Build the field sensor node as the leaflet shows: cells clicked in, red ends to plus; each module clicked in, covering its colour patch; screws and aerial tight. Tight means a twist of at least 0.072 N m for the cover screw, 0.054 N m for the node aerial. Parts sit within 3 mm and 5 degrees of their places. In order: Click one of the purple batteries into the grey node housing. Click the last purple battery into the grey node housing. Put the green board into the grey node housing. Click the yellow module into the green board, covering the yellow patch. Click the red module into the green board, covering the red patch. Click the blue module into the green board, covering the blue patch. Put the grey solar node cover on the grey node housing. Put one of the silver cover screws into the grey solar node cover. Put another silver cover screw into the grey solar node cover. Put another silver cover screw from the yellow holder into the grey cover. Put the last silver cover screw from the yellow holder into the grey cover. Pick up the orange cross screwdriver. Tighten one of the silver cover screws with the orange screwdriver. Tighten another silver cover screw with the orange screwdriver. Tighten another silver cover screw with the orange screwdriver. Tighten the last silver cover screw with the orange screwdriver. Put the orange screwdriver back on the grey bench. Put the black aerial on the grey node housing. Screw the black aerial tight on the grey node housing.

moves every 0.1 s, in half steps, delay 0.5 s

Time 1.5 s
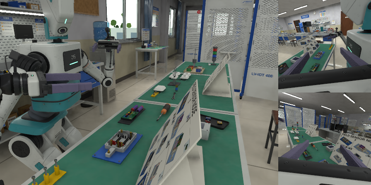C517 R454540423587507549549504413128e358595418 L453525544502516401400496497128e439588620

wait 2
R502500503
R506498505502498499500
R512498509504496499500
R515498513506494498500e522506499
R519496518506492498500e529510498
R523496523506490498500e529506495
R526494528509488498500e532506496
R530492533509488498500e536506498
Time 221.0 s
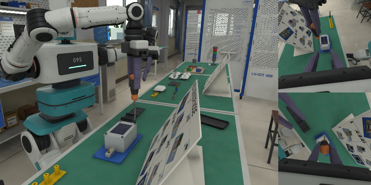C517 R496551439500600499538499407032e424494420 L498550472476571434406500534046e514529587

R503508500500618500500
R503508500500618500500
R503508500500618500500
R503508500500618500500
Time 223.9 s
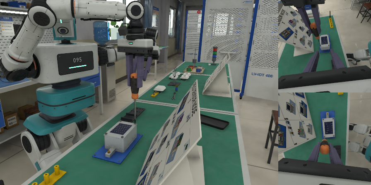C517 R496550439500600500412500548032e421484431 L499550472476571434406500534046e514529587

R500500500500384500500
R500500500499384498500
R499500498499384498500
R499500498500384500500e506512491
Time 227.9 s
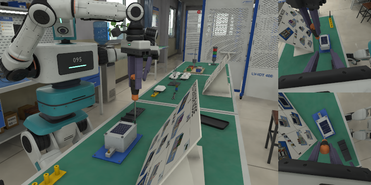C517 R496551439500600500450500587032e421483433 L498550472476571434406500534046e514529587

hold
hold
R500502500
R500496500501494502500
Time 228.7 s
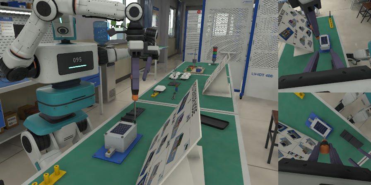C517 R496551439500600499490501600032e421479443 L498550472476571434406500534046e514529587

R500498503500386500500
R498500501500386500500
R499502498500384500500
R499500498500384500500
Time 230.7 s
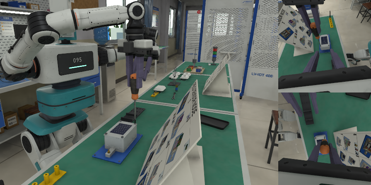C517 R496550439500600500585500447032e425497420 L499550472476571434406500534046e514529587

R498510501500542500500
R500510500500586500500
R500510500501604502500e494488505
R500508500501608502500e492486506
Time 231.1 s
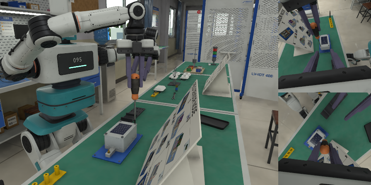C517 R496550439500600500597500526032e426499418 L499550472476571434406500534046e514529587

R498508501500608500500e494486505
R498508501500608500500e494486505
R498508501500608500500e495486506
R500508500501608502500e494486509
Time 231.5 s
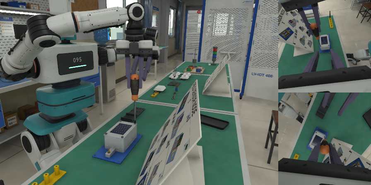C517 R496551439500600500599500487032e425499418 L498550472476571434406500534046e514529587

R501508502501608502500
R500508503500608500500
R500508503500608500500
R501508502500608500500
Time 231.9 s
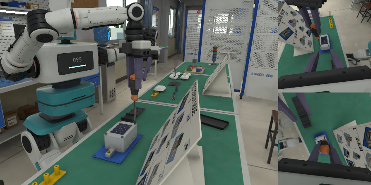C517 R496551439500600500558499418032e424495420 L498550472476571434406500534046e514529587

R501508502500608500500
R501508502500608500500
R501508502500608500500
R503508500500608500500
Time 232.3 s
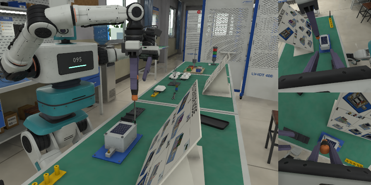C517 R496551439500600500480500402032e423492422 L499550472476571434406500534046e514529587

R503508500500608500500
R503508500500608500500
R502508499500608500500
R502508499500608500500
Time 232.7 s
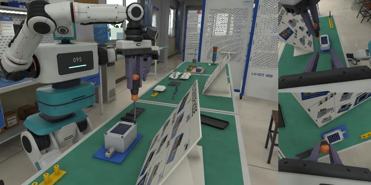C517 R496551439500600500415500448032e422489424 L498550472476571434406500534046e514529587

R502508499500608500500e498484527
R502508499500602500500
R502508499500564500500
R500508500500524500500
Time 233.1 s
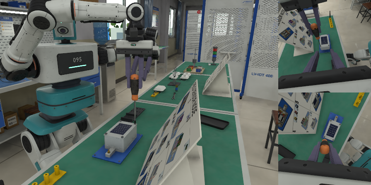C517 R496551439500600500404500526032e422486428 L499550472476571434406500534046e514529587

hold
hold
R500492500501496502500
R497476500501482502500
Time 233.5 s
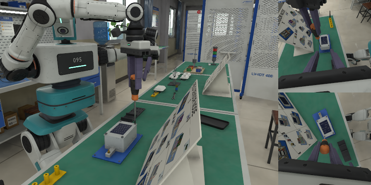C517 R496551439501600500447500585032e421483433 L498550472476571434406500534046e514529587

R490466503502456499500
R484470505504432495500
R480472503506418495500
R478472504506412498500
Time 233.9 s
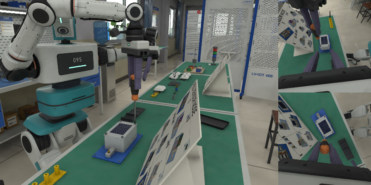C517 R496551439501600500450501586032e421482433 L499550472476571434406500534046e514529587

R478474507506410498500
R476474508507410500500
R473474508507410500500
R472476506506410501500
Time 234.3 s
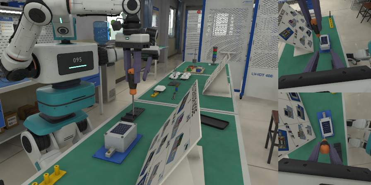C517 R494545440502600502420500560032e418481431 L499550472476571434406500534046e514529587

R472476506505410504500e504506499
R470478507506412505500
R469478509506410505500
R466480505504410505500
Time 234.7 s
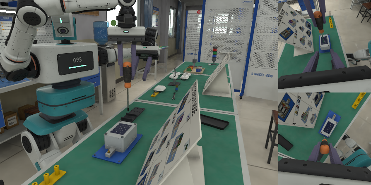C517 R488539441499600508400500494032e416483424 L499550472476571434406500534046e514529587

R466484505502410506500e504498509
R466486508503410508500e497484520
R467488510502410509500e488472527
R466492508500410507500e482468526
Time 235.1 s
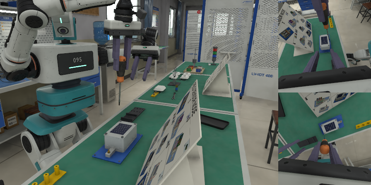C517 R482533443490599510427500432032e416485423 L499550472476571434406500534046e514529587

R467498510498410507500e476470521
R470502510498410507500e472470519
R473508511498410507500e471474512
R477516510496410505500e475486497
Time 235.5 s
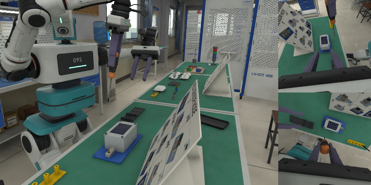C517 R474530444481598502488500401032e417484425 L499550472476571434406500534046e514529587

R484522509494410505500e481498485
R490524510494412505500e486504478
R496528511495412504500e488506474
R503532510494410502500e486510468
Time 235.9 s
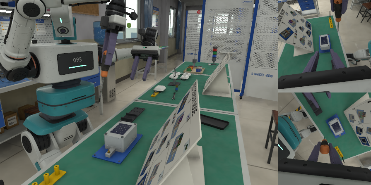C517 R467530446480597486555499416032e412477430 L499550472476571434406500534046e514529587

R506532511494410502500e488514464
R508532511494412499500e487520460 L502500499500498500500
R513532510494412499500e485526454 L504502495506488498500
R514532512493412498500e484532449 L506502488515476496500
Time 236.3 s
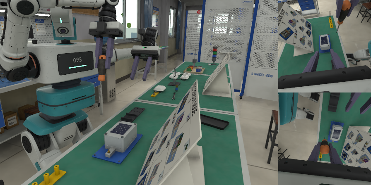C517 R464535449492595471596499471032e407475427 L499550472476571434406500534046e514529587

R517532512495410496500e488546438 L510502480524464495500
R517532512496410495500e489558433 L512506476529456495500
R517532512496412495500e483562435 L512504476532450499500
R515530513498416494500e479562443 L509504478531448501500
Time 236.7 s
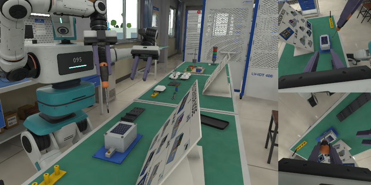C517 R466542451515594468592499540032e404478419 L499550471477571434405500532046e514529587

R514524512499428496500e480554455 L507504480531448504500
R510518507499446496500 L504502479530450507500
R505510504499472498500 L500502480530450510500
R501502502499492498500 L495502481528450511500
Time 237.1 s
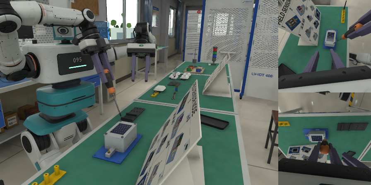C517 R469550454536592483544499590032e401488406 L501551467497583445400499504046e516521576

L493500480527450515500
L488500481526450518500
L483500481523450520500
L477500483521450521500
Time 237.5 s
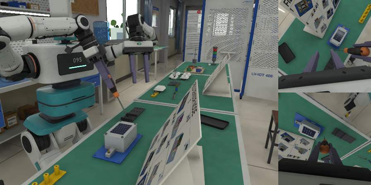C517 R472555456543590502497499600032e397500396 L502552462511594469406499465046e515508556

L470498487518450524500
L466498491515450526500
R498500501500498500500 L463498498512450529500
L461498502510450530500
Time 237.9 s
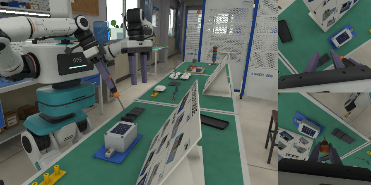C517 R472555456543590502496500600032e397501396 L500552458506600493427500431046e510502537

L461496505507450530500
L464494505505452529500
L472496506502460526500e519508535
L479498506500470520500e517506532
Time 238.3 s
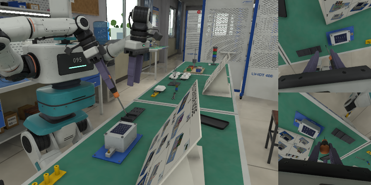C517 R472555456543590502496500600032e397501396 L493551455486599506460499409046e505503525

R500498500 L488498504500484510500
hold
hold
hold
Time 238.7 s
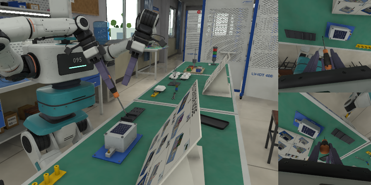C517 R472555456543590503495499600032e397501395 L485550456463593501496499400046e508506528

L493512498
L486526498
L483534498
L484536499
L484536499
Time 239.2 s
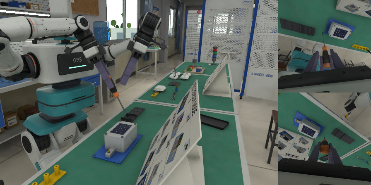C517 R472555456543590502495499600032e397501396 L483550457457590497507500400046e510507532

L483534498
L484530499
L487526500
L493516500
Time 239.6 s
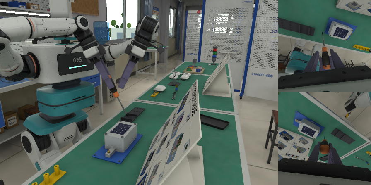C517 R472555456543590502495500600032e397501396 L480555457457590497506500400046e511509533

hold
hold
L500498500500500500460
L500498500500500500460
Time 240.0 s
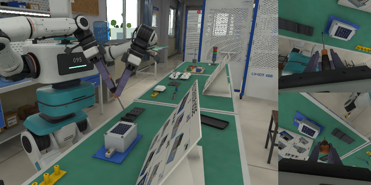C517 R472555456543590502495500600032e397501396 L477563456457590497506500400046e512512533

L499500498500500500460
hold
L500500500500500500468
hold
hold
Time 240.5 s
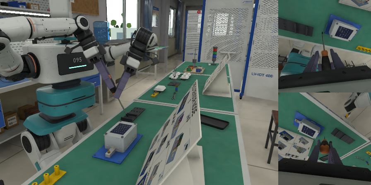C517 R472555456543590502495500600032e397501396 L476564457457590497507500400046e513512533

hold
hold
hold
R500500500500500500516
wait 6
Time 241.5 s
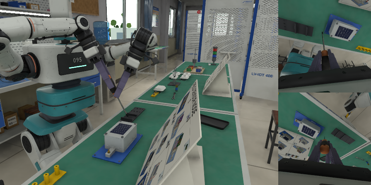C517 R472555456543590502495500600032e397501396 L476564456457590497506500400026e513512533

hold
R493484500
R484466499
R473446498
R468434497
R472442499
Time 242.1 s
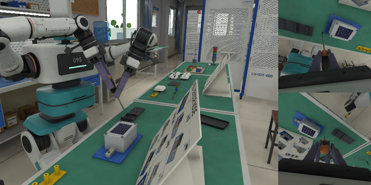C517 R472555456543590502495500600048e397501396 L476565456457590497507500400026e513512533

R480458500 L502502503502502499500
R490480500 L517508515501514492500
R497494500 L532516529499528486500
L551522544497542477500
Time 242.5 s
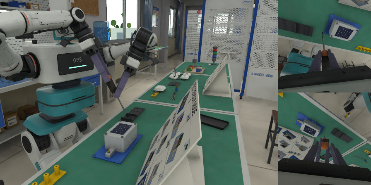C517 R468545456543590502495500600048e394499396 L476565456457590497507500400026e513512533

L565526556495554471500
L572526558493560470500
L572524558490560470500
L571522557487560472500
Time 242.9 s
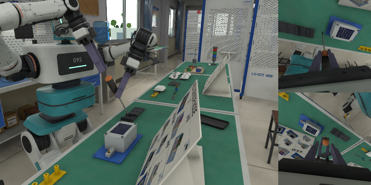C517 R464538456543590502495500600048e390496396 L478566459461592500499500400026e513512533

L570520552483560475500
L569520551480558477500
L568520549477558480500e506522606
L565520549475560481500
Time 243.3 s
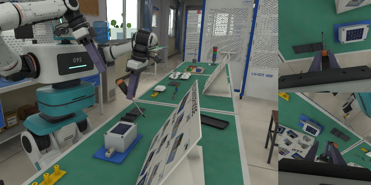C517 R464538456543590502495500600048e390496396 L493572471483598507458499409026e514512538

L562520548473560485500
L561524547472560489500
L557526545471560492500
L551530544469560496500
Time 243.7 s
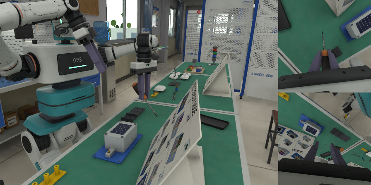C517 R464538456543590503495499600048e390496396 L508576482503600495422500437026e518515556

L547536542469560499500
L541548537470560503500
L530558530472558503500
L519556518478542501500
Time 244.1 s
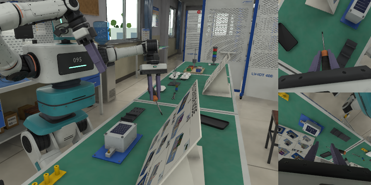C517 R464538456543590502495499600048e390496396 L522582493506596471402500479026e515525584

L506546508486524501500
L498526501496512501500
L499508498500504500500
hold
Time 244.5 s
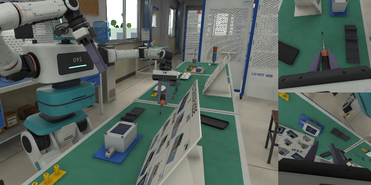C517 R464538456543590502495500600048e390496396 L532591502486586451403499525026e507534601

hold
L500506500
L500514500
L500516500
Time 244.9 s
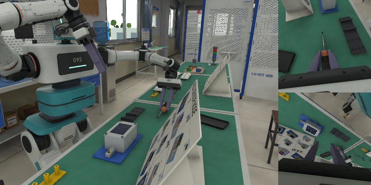C517 R464538456543590502495500600048e391495396 L533599503477581446409501541026e506538601

L500514500499500498500
L500508500
hold
hold
hold
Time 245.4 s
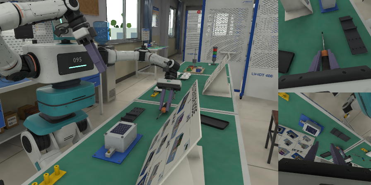C517 R464538456543590502495500600048e391495396 L533601503477581446409501541026e507538601

L500500500500500500516
hold
hold
hold
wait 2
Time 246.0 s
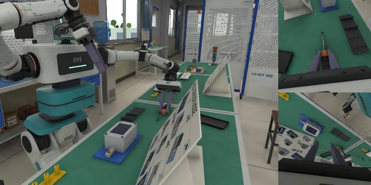C517 R464538456543590502495500600048e391495396 L533603503477581446409502541026e506539601

R493506478500508503482 L500480500
R484514452499516506500e469508486 L500458500500498500500
R472522423500522507500e453518478 L501440502498490501500
R464524404500528510500e445528474 L503428508498480501508
R461524396501532512500e443532475 L505416524498468501500
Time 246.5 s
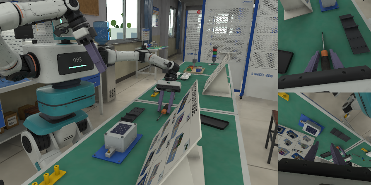C517 R464538456543590502495500600048e391495396 L533603503477581446409502541042e506539601

R460524395502532513500e444532480 L509408541497456502500
R459522393502532513500e447530483 L511410557494452502500
R460520392501532512500 L512418569494452502500
R462520393503534510500 L512430579497452502500
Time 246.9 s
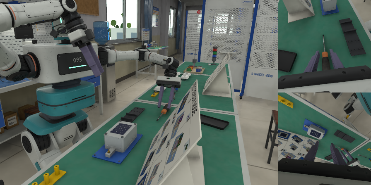C517 R461541446540592498506500600044e384498393 L533595504479581445407501537042e505537603

R460520395504534512500 L513444583497454502500
R460520392504532512500e486514498 L511474567496464501500e444518535
R462520393503532510500e468520497 L507502545497476500500
R460522395504532509500e469522499 L504508522500488500500
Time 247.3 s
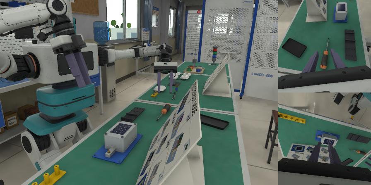C517 R452546422530595492530499595030e372505388 L535575512497579439400501507050e495535614

R460524395506532508500e479520499
R463526395506532508500
R462528398506534508500 L502502499
R462532401506534508500
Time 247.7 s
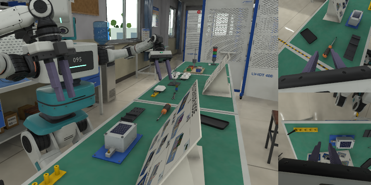C517 R443550398519598489553499585030e363512386 L538563529517577438404500473050e481537625

R465536401506532508500
R467548407508532507500
R471560419508530507500
R482558446505524504500
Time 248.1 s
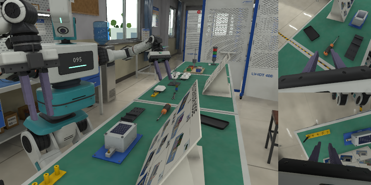C517 R434556375510599491572499569030e357517386 L538564532521577439405500468050e478538626

R495548474502516503500
R500528490500508500500
hold
hold
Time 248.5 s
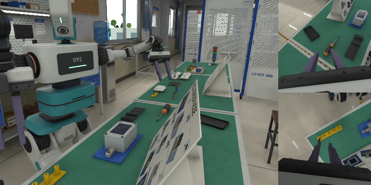C517 R425565354502600497588499548030e358520385 L539564532521577439405500468050e478538626

R503498500498500501500
hold
R500502500
R500514497
